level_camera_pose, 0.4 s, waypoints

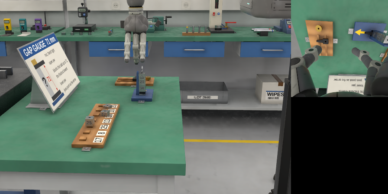R -37 312 1576, 1 100 -1, -6 -1 -100, 82, tips 0 -61 176, 30 125 157, 0 44 178, -30 124 157. Base. Camera 1298, 0 30 95, 100 1 0
R491578644501600499494499400082t500500500i500500500m500500500r500500500 B500500500

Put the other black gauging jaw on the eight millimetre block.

R489589660500600500494500400065t500512500m500497500
